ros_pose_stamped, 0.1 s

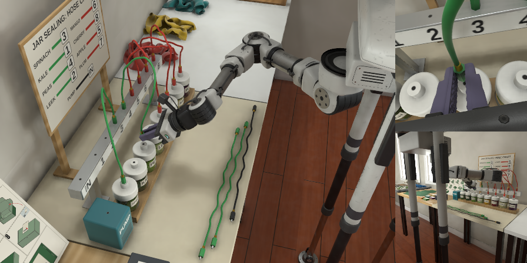R 790 121 973, 82 8 -57, 10 -100 -1, 12. Base. Camera 381 1006 1896, 19 -70 -69, -97 -26 0
pose: {position: {x: 0.7900, y: 0.1212, z: 0.9727}, orientation: {x: -0.884, y: -0.042, z: -0.466, w: 0.026}}
gripper: {position: 0.0117}
base: {forward: 0.0000, left: 0.0000, turn_left: 0.000}

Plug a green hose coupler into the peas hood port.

pose: {position: {x: 0.7898, y: 0.1209, z: 0.9727}, orientation: {x: -0.884, y: -0.042, z: -0.465, w: 0.025}}
gripper: {position: 0.0003}
